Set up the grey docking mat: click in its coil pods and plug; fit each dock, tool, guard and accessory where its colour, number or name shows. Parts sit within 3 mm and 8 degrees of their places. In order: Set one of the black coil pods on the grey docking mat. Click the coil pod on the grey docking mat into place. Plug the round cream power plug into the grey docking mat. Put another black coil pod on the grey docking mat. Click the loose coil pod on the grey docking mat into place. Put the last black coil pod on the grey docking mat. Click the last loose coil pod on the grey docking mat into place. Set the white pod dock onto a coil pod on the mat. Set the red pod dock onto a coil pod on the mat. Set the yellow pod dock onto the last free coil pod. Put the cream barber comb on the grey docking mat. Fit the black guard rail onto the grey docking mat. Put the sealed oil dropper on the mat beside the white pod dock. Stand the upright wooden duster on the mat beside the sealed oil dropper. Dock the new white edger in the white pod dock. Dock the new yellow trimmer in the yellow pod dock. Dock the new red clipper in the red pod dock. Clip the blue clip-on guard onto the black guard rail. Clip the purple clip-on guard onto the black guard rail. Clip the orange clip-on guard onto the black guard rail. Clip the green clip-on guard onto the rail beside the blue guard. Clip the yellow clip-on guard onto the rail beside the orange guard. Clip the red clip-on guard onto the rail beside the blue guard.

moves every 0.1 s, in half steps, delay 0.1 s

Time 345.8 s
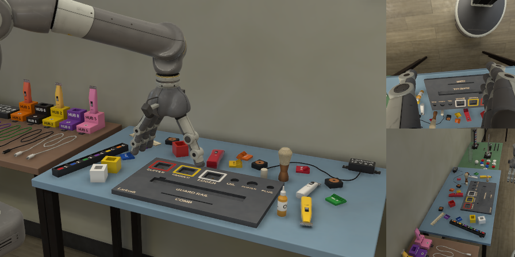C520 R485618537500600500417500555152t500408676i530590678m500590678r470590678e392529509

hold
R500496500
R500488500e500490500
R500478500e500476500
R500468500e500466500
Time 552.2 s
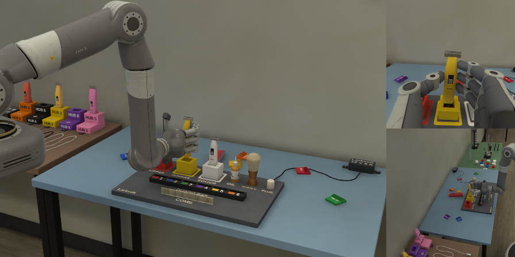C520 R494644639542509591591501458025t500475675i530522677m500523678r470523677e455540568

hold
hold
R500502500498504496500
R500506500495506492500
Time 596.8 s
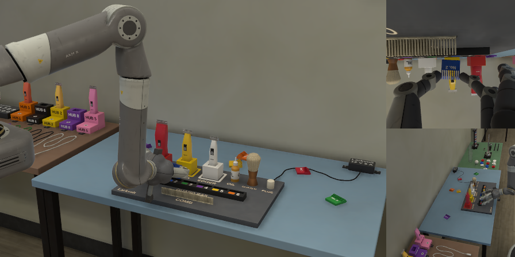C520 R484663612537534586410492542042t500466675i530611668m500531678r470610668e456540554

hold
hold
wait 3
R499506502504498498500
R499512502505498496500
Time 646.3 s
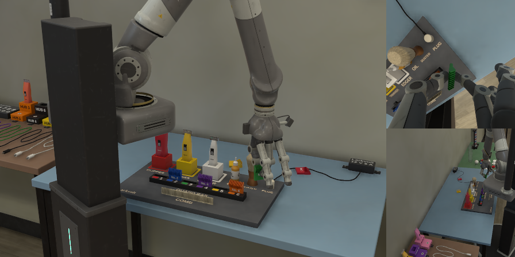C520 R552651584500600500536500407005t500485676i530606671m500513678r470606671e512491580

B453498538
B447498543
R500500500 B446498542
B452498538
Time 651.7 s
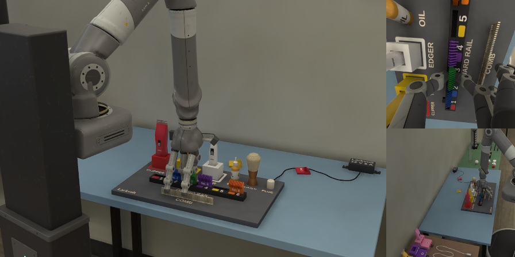C520 R498669610503600504460505409005t500485676i530606671m500513678r470606671e483503597

Rt500499500m500501500
Rt500498500m500503500
Rt500496500m500504500
Rt500492500i500505497m500508500r500505497
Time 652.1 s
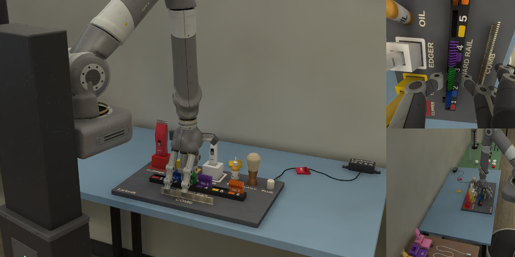C520 R498669611503600504460505409008t500483676i530606671m500515679r470606671e483503597

Rt500485499i500512492m500518499r500512492
Rt500480499i500514490m500527498r500514490
Ri500512491m500525498r500512491
Rt500490500i500508494m500512500r500508493
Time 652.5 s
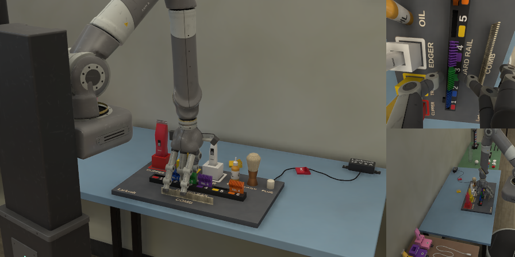C520 R498669610503600504460505409038t500470676i530616664m500531678r470616664e483503597

Ri500505496m500499501r500505496
Rm500494501
hold
hold
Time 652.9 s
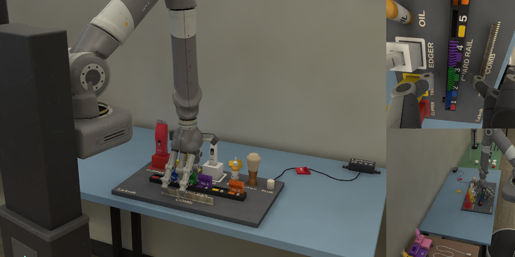C520 R498669610503600504460505409056t500461676i530624658m500540678r470625657e483503597

hold
R500498500
hold
hold
R500492500
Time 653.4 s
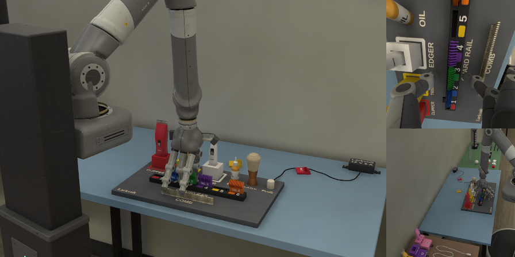C520 R498669611503600504460505409054t500460676i530624658m500538678r470624657e483502597

R500478500
R500452500r500500499
R500422500e423442483
R500400500r500502498e402430472
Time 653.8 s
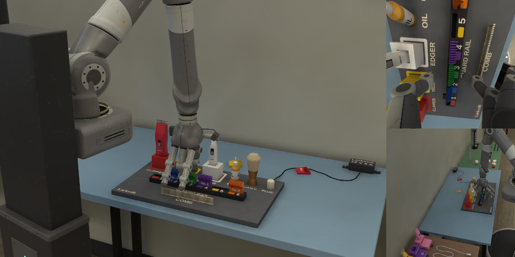C520 R498664611503600504460505409054t500460676i530624658m500538678r470624658e477498596

R500388500499498502500r500503497e395432461
R508394510498480503500r500503497e415446455
R524414526498452503500r500505496
R538444537497430505500r500503497
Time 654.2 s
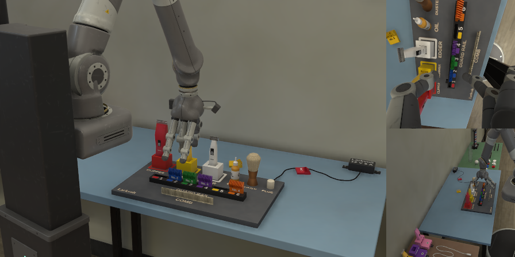C520 R498640611502600504466505406054t500460676i530624658m500538678r470621661e457483587

R544476543499418506500r500505496
R544496546503412507500r500504496
R543502545505412508500
R543502545506414506500
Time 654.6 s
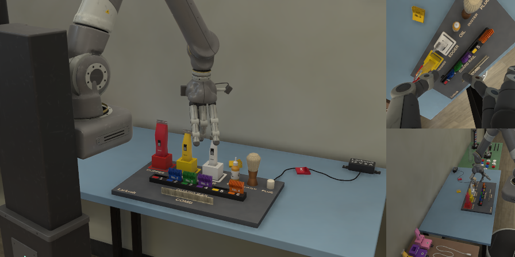C520 R507633621495600503525504403054t500460676i530624658m500538678r470622660e461484586

R542502547507414507500r500504496
R542502547510414506500r500503497
R543502545512414507500
R542502542513414506500e561536496
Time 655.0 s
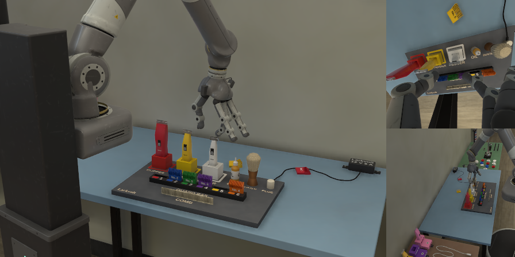C520 R516633631488599503580511441054t500460676i530624658m500538678r470622660e473491588

R541504544515414507500
R543504545516416508500
R542504547517416506500r500503497
R541502544520416505500
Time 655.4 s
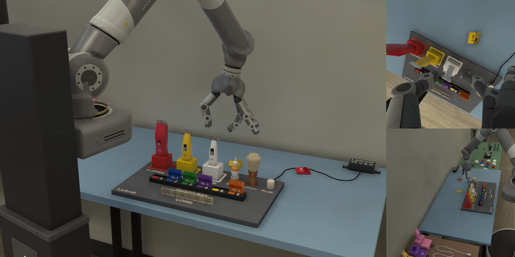C520 R525634641480598503598520504054t500460676i530624658m500538678r470621660e486500588

R541502544522416506500
R543504545522416506500r500503497
R543504545522416506500
R540506546525418506500
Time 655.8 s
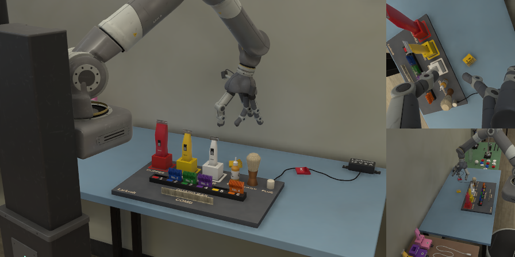C520 R534634651473596503573518566054t500460676i530624658m500538678r470620661e498512588

R539510543526420507500r500503497
R535526538523430505500
R526554530518448504500r500503497
R513570520512468503500r500503497
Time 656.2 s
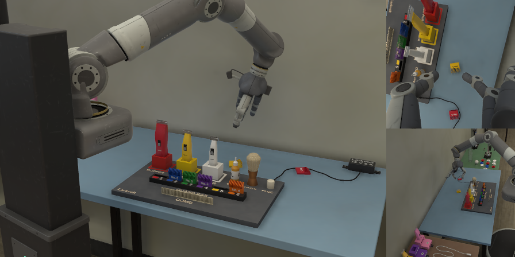C520 R543637661467594502521505598054t500460676i530624658m500538678r470618663e507529592

R507572507r500503497
R502566501r500504496
R500564500501500498500
R500566500r500506495
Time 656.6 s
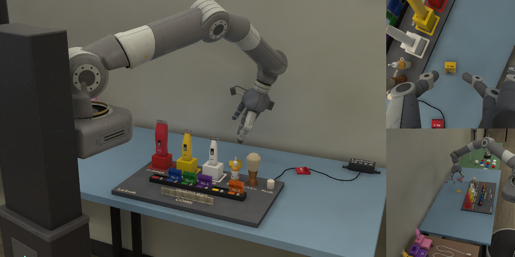C520 R545653663465594502507500600054t500460676i530624658m500538678r470615665e511542596

R498566499e512544500
R500558500
R500546500r500505496
R500530500r500505496
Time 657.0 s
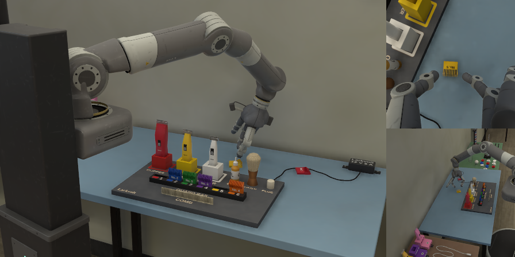C520 R545667663465594502507500600054t500460676i530624658m500538678r470618663e513552597

R500512500r500505496
Rr500504496
Rr500503497
hold
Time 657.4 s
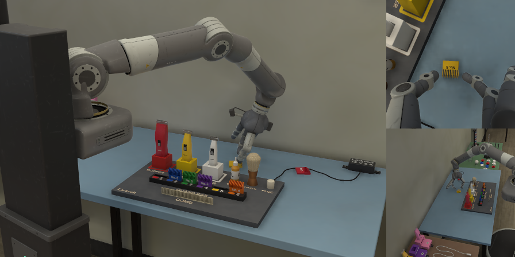C520 R545671663465594502507500600054t500460676i530624658m500538678r470622659e514555597

R500506500
R501518498
R501526498
R500528500
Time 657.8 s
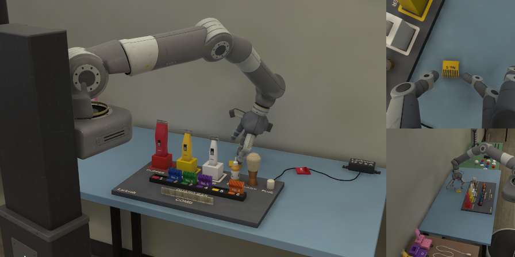C520 R545673663466594502507500600054t500460676i530624658m500538678r470624657e514556598

R500522500
R501512498
hold
hold
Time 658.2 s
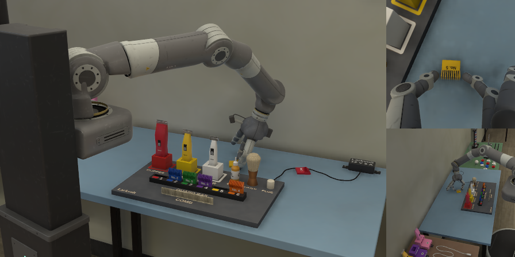C520 R545677663465594502507500600054t500460676i530624658m500538678r470625657e514560598

hold
Rt500507500m500493500
Rt500501500m500499500
Rt500503499i500498502m500496499r500496504
Rt500503499i500496504m500496499r500493506
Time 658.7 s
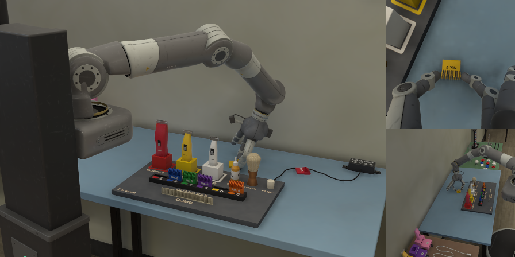C520 R545677663466594502507500600048t500463676i530624658m500535678r470624657e514560598

Ri500495504r500493506
Ri500495504m500497500
Rt500502500i500496503r500496503
Ri500495504r500496503
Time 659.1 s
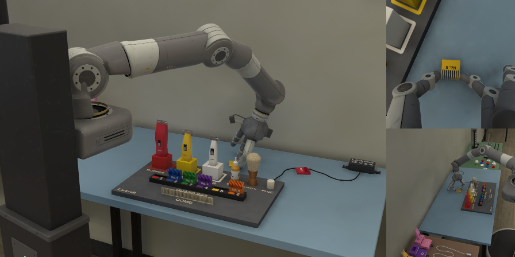C520 R545677663466594502507500600044t500465675i530618662m500532677r470618663e514560598

R500492500t500502500i500495504m500498500
R500478500m500497500r500497502
R500454500t500502500i500499501
R500426500t500503500r500498501
